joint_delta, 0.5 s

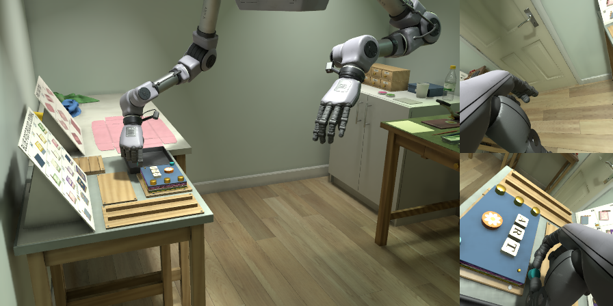R joints -14 22 89 50 -55 -61, 323 -347 44, -4 -8 -100, 67 74 -9, 4, tips 15 32 108, 22 58 110, 5 44 65, -12 42 58, -28 39 53. L joints -55 25 143 -1 -51 26, 217 314 266, 0 0 -100, -100 0 0, 96, tips 15 12 123, 26 -105 124, 5 -106 125, -16 -106 122, -40 -102 103. Torso joints 784. Base. Camera 1218 812 595, -72 -60 -33, -64 77 0

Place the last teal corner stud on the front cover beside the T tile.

R502496494499502496496t500502499i500496499m500500502r500499502l500499501 L499501500501501501500
